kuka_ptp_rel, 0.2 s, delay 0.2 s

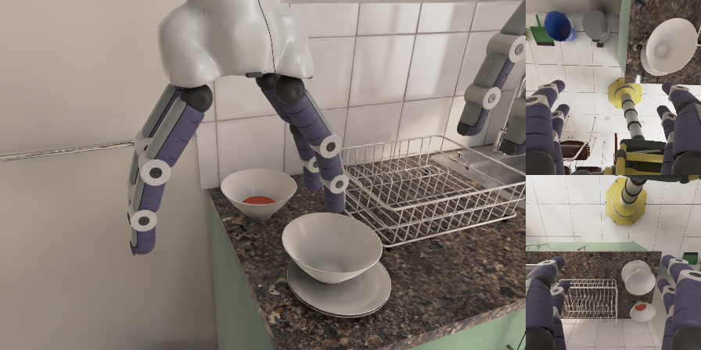R joints 143 29 -97 102 140 -99 -22, 449 -129 395, 0 0 -100, -11 99 0, 202, tips 29 -117 235, 29 116 235, -29 116 235, -29 -116 235. L joints 135 43 -100 111 -52 98 -16, 509 260 294, 0 0 -100, 11 -99 0, 202, tips 29 117 235, 29 -117 235, -29 -117 235, -29 117 235. Torso joints 556. Camera 126 330 531, 86 -22 -46, -25 -97 1

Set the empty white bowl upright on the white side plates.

L: PTP_REL {A1 -0.96, A2 -0.99, A3 0.50, A4 -0.61, A5 -0.48, A6 -0.23, A7 -2.07}
L: GRIP(190.2)
L: SET_thumb({thumb_x 0.0, thumb_y -9.3, thumb_z 3.0})
L: SET_index({index_x 0.0, index_y 14.2, index_z 5.0})
L: SET_middle({middle_x 0.0, middle_y 14.2, middle_z 5.0})
L: SET_ring({ring_x 0.0, ring_y -14.2, ring_z 5.0})
